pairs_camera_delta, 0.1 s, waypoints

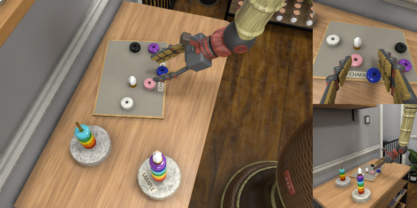R 10 -114 922, -73 22 65, 1 -94 33, 59. Camera 830, -4 -49 -87

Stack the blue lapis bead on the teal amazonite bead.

position x=+20 y=-16 z=+27 rotation rx=+0.3 ry=+2.2 rz=+2.8
